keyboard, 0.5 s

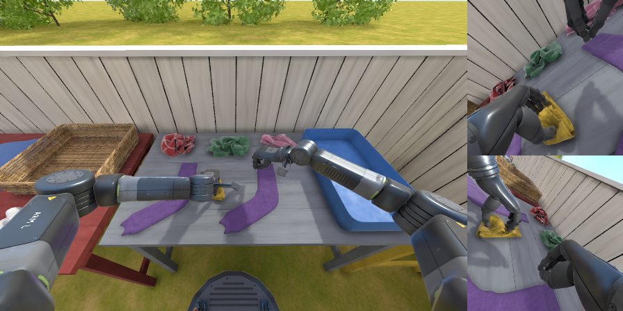R 103 519 443, -19 97 15, -76 -24 60, 0, tips 14 43 123, 22 51 126, 4 50 125, -13 51 122, -27 53 110. L -77 575 376, 1 100 10, -1 10 -100, 45, tips 15 -17 124, 21 -77 125, 4 -77 125, -13 -77 121, -28 -79 109. Base. Head 0 43. Camera 1386, 0 71 70, 100 0 0

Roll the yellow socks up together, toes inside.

L> r1 w4
